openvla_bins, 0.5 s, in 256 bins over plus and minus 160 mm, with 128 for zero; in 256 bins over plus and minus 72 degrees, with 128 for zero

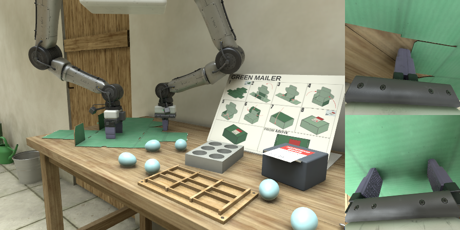R -248 77 1109, 0 98 18, 9 -18 98, 90. L -32 58 1211, 0 98 18, -100 -2 9, 0. Base. Camera 291, 0 -98 -18

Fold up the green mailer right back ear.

128 128 128 128 128 128 245 122 126 128 128 128 128 1 128 128 128
